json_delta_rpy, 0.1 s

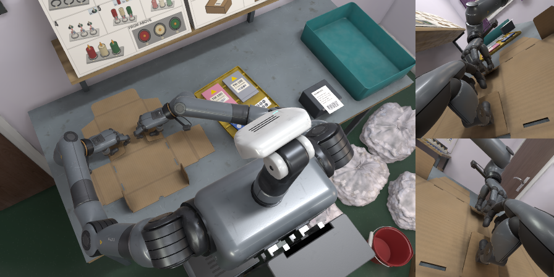R 556 121 28, 4 41 -91, 22 88 41, 14, tips 17 25 108, 26 67 109, 6 44 75, -13 40 67. L 561 219 25, 2 -41 -91, -16 90 -41, 15, tips 16 -24 108, 26 -67 109, 6 -44 75, -13 -40 66. Base. Camera -57 227 1189, 37 -24 -90, -50 -87 3

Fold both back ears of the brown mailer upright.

{"right": {"position": {"x": -0.3, "y": -5.5, "z": 11.7}, "rotation": {"roll": -1.3, "pitch": 0.2, "yaw": 0.0}}, "left": {"position": {"x": 0.5, "y": 5.6, "z": 11.5}, "rotation": {"roll": 0.9, "pitch": 0.3, "yaw": 0.0}, "grip": 0.14}}
